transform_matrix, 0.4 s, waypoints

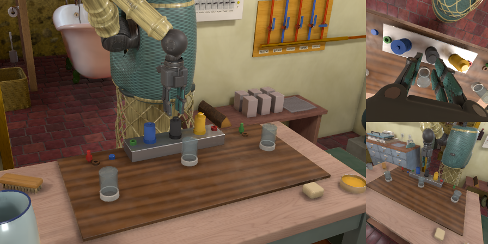R 641 -122 177, 0 1 -100, -10 100 1, 32. Camera 1878 -521 731, -85 30 -42, 32 95 3
matrix: -0.995 -0.097 0.004 0.641 -0.097 0.995 0.008 -0.122 -0.004 0.007 -1.000 0.177; gripper: 0.032

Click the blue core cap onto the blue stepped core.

matrix: -0.995 -0.096 0.003 0.653 -0.096 0.995 0.008 -0.270 -0.004 0.008 -1.000 0.158; gripper: 0.035
